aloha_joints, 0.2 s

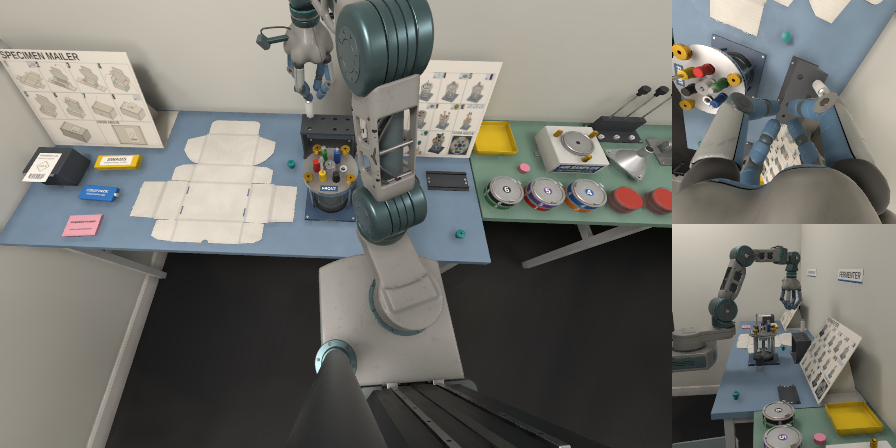R joints -15 -6 17 81 -1 83 52, 589 184 294, -2 0 -100, 86 -52 -1, 21, tips 0 -20 157, 20 0 157, 0 20 157, -20 0 158. Torso joints 586. Base. Camera -1 159 754, 40 -2 -92, -6 -100 0
[-0.260, -0.104, 0.295, 1.409, -0.010, 1.454, 0.915, 0.13, 0.000, -0.020, 0.157, 0.020, 0.000, 0.157, 0.000, 0.020, 0.157, -0.020, 0.000, 0.158, 0.586, 0.000, 0.000, 0.000]

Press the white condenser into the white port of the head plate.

[-0.268, -0.081, 0.520, 1.128, -0.003, 1.497, 0.893, 0.13, 0.000, -0.021, 0.157, 0.020, 0.000, 0.157, 0.000, 0.020, 0.157, -0.020, 0.000, 0.157, 0.586, 0.000, 0.000, 0.000]
